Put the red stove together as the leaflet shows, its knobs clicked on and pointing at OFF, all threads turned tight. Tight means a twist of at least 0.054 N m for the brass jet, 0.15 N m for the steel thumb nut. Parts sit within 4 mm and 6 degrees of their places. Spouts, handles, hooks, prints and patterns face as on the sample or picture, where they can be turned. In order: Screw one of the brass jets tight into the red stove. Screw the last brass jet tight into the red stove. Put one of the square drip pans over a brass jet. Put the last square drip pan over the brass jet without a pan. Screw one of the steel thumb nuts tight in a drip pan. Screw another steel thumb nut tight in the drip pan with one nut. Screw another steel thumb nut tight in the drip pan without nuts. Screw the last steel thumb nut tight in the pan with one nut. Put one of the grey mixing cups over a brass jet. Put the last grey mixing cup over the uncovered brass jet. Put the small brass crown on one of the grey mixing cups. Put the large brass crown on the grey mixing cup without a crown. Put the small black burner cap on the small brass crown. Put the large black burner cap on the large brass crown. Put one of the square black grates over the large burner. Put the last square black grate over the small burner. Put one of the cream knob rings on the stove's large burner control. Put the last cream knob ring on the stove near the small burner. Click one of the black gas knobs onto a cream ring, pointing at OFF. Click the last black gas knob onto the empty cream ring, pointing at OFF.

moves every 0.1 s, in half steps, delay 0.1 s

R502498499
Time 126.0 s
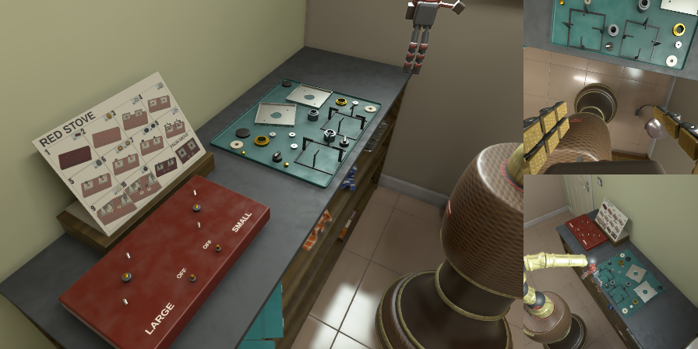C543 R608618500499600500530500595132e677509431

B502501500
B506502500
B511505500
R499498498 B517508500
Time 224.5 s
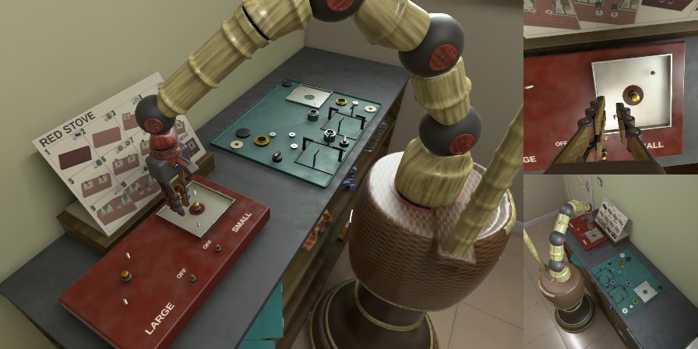C543 R444668408500600502560498580018e531541410

R575486611500524500500
R577496610500526500500
R574500610502526499500
R575502611502524499500
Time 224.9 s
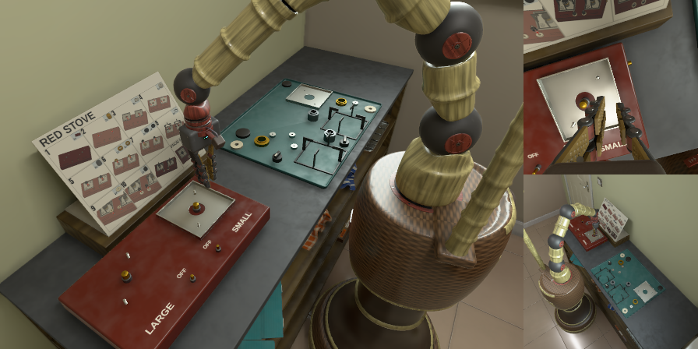C543 R460666431500600501573499568018e542533421

R577502610502524499500
R578504612502526499500
R578506612502526499500
R575506611502524499500
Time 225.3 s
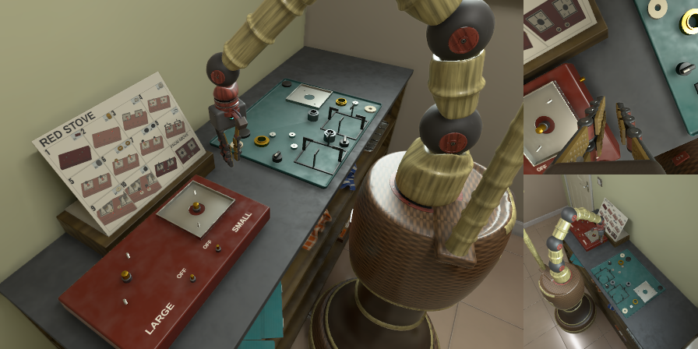C543 R475667454500600501585499553018e551529430

R575504611502524499500
R575506611502524499500
R575506611502526499500
R575506611503526501500
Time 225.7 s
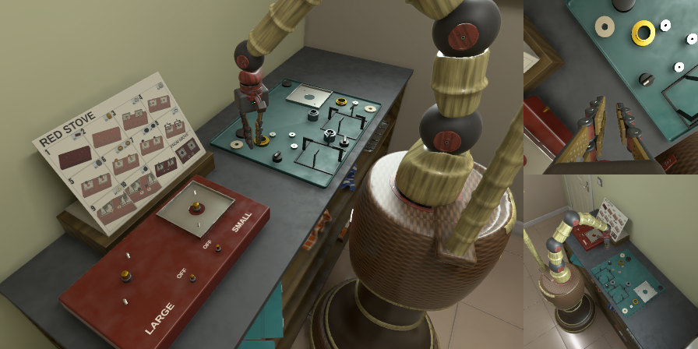C543 R491669478500600501593500537018e558527440

R575506611503524501500
R575506611502524499500
R575504611502526499500
R575504611502526499500
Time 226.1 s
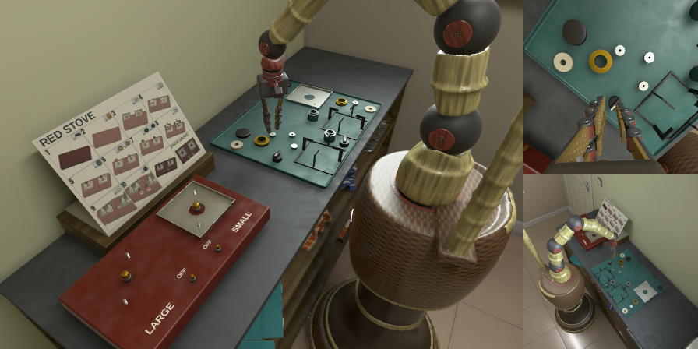C543 R506670501500600501598500520018e564528450

R573504612502524499500
R573506612502524499500
R572506611502526499500
R576506609502526499500
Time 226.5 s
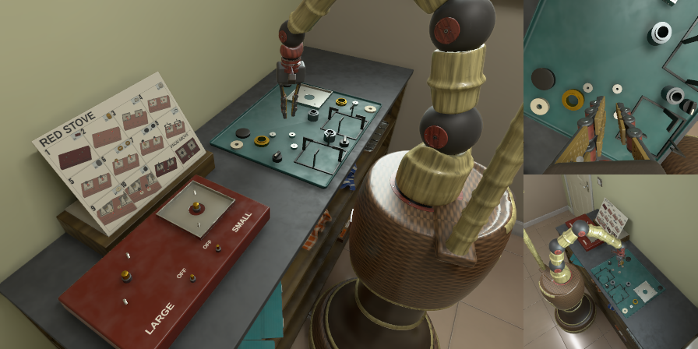C543 R522672525499600500600501501018e569531462

R574506610502524499500
R574506610503524501500
R574506610503524501500
R574504610502524499500
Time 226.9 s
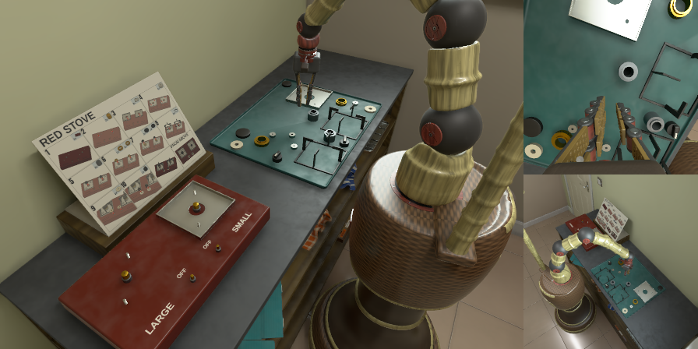C543 R537674548499600500599501483018e574536475

R574504610502526499500
R572506611503526498500
R573508608503524498500
R569512601502522499500
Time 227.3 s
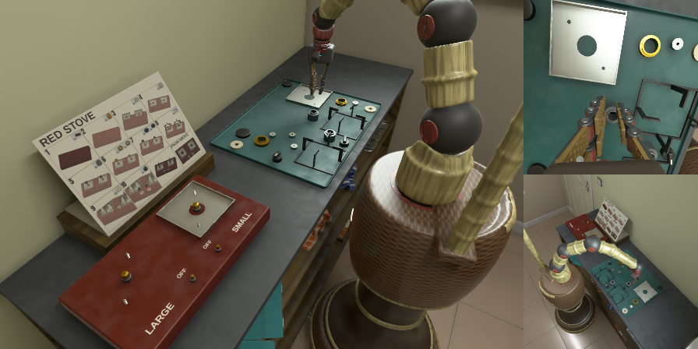C543 R553676571499600500594501465018e581544488

R560518590502522499500
R545526569502518499500
R532532546502512499500
R516526523503508501500
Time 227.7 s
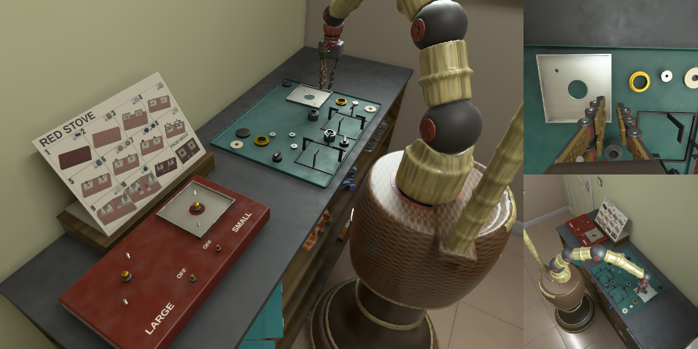C543 R564681589499600499588500452018e586554501

R507518508
hold
R501500497502500499500
hold
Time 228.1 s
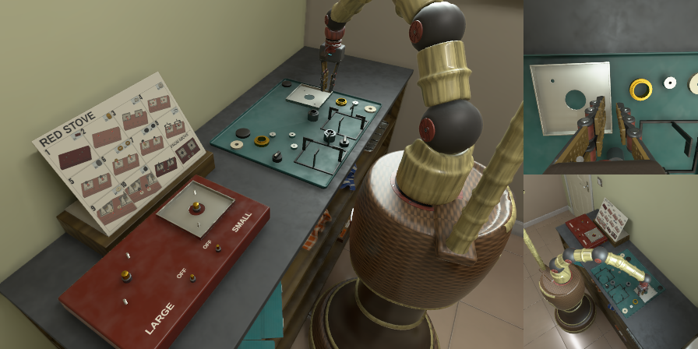C543 R566684591499600500587501450018e587558504

hold
hold
hold
R500496496
R499496494
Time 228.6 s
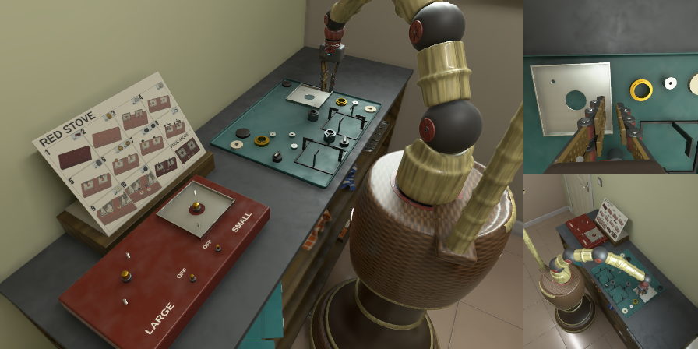C543 R565684591499600501587501450018e586558504

R499496494
hold
hold
R502510496
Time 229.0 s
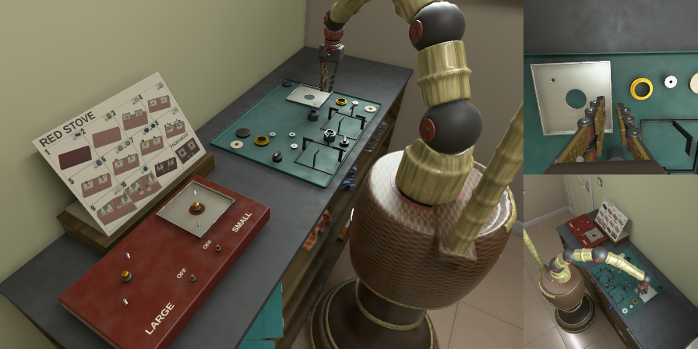C543 R565684591499600501587501450018e586558503

R503524498
R502538496
R501540497
R501538497
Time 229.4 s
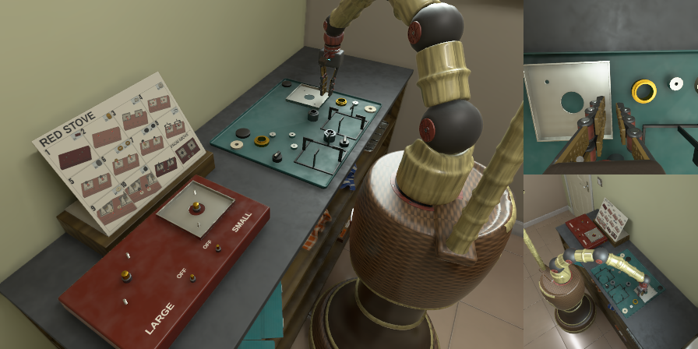C543 R565691591499600500587501450018e586561505

R501530497
R502518496
R501508497
hold
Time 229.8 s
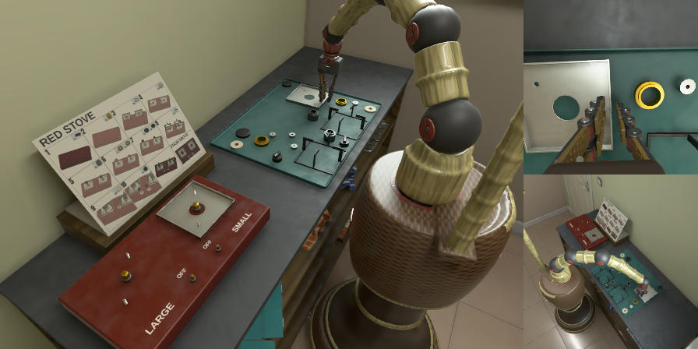C543 R565697591499600501587501450018e585565507

R501498497
R502496499500500500482
hold
hold
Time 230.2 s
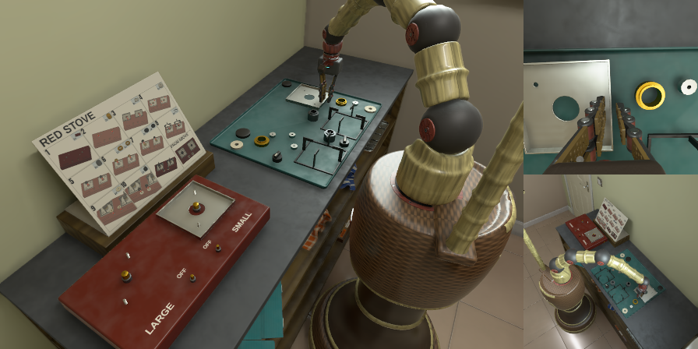C543 R565698591499600501587501450018e585566507

hold
hold
hold
hold
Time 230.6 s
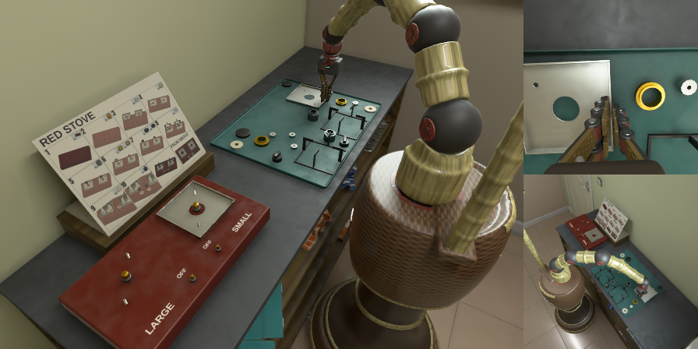C543 R565698591499600501587501450003e585566507

hold
hold
hold
hold
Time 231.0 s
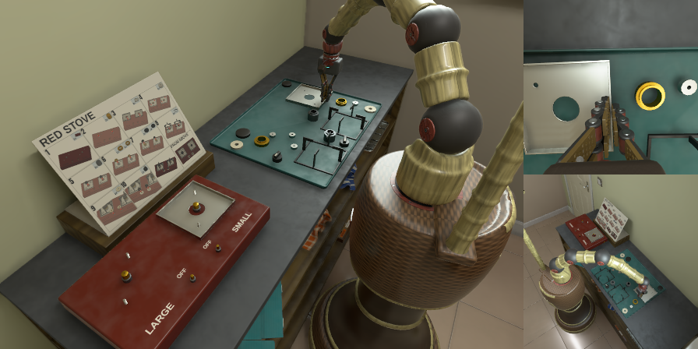C543 R565698591499600501587501450002e585566507

R502496496
hold
hold
hold
R501482497
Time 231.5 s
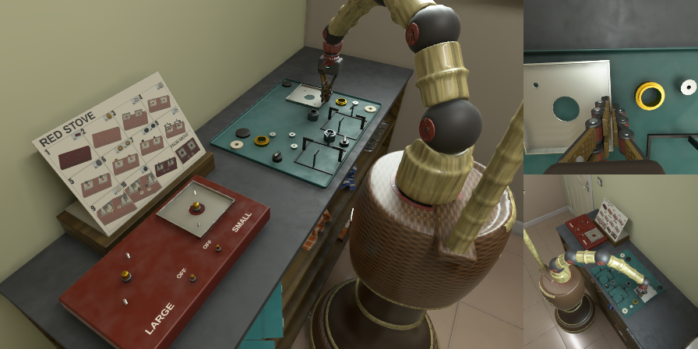C543 R565698591499600501587501450002e585565507

R501464497
R499436498
R500412496
R494392482
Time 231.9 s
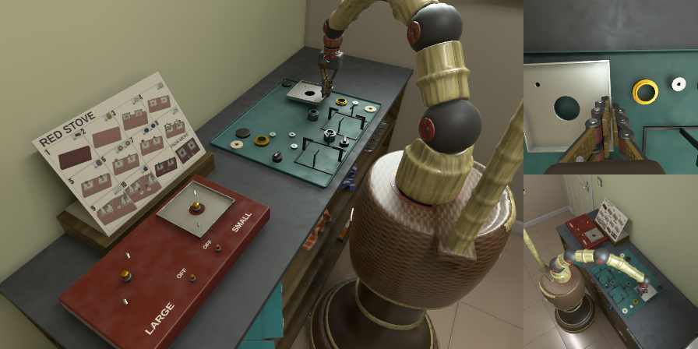C543 R565689591500600501587501450002e586562505

R486388460
R467414424
R451450394
R443478376
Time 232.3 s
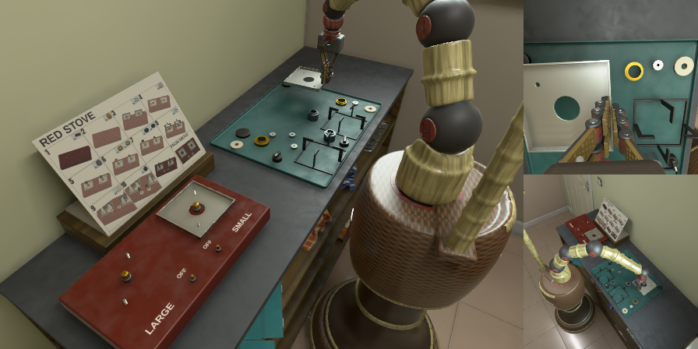C543 R560670580499600501587501450002e586547494

R440486375498502501500
R442490374
R442492374
R439492373
